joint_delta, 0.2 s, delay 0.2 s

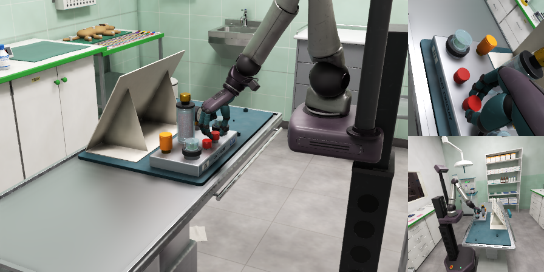R joints -67 27 -63 139 -76 -40 59, 377 127 83, 0 0 -100, 76 65 0, 20, tips 15 29 124, 24 65 125, 6 65 125, -10 43 56, -22 42 51. Torso joints 741. Base. Camera -77 1448 635, 32 -87 -37, -94 -35 0

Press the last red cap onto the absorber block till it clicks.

R507509506500511493491485t503524491i498486495m500488495r500500500l500500500 B500500500
